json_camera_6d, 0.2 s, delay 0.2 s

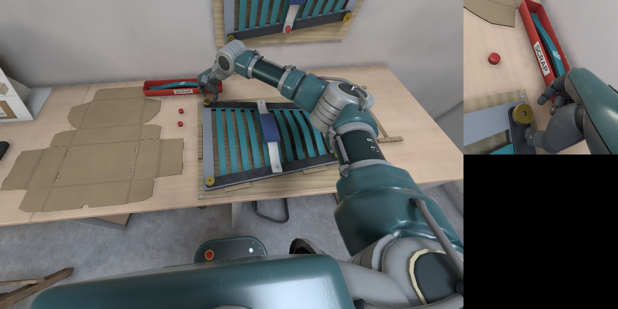R -90 -231 699, 0 50 87, -77 -55 32, 23, tips 16 21 124, 16 74 126, 6 43 74, -10 40 66, -21 39 59. Base. Head -6 60. Camera 534, 0 -49 -87
{"arm": {"position": [-0.090, -0.231, 0.699], "rotation": [-0.634, 0.669, -0.388, -0.774, -0.549, 0.316], "gripper": 0.023, "thumb": [0.016, 0.021, 0.124], "index": [0.016, 0.074, 0.126], "middle": [0.006, 0.043, 0.074], "ring": [-0.010, 0.040, 0.066], "little": [-0.021, 0.039, 0.059]}, "base": [0.000, 0.000, 0.000], "head": [-0.100, 1.051]}

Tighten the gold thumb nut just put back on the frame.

{"arm": {"position": [-0.105, -0.209, 0.684], "rotation": [-0.635, 0.671, -0.382, -0.772, -0.552, 0.315], "gripper": 0.022, "thumb": [0.017, 0.022, 0.125], "index": [0.015, 0.073, 0.125], "middle": [0.006, 0.043, 0.074], "ring": [-0.010, 0.040, 0.065], "little": [-0.021, 0.039, 0.058]}, "base": [0.000, -0.001, 0.000], "head": [-0.099, 1.051]}
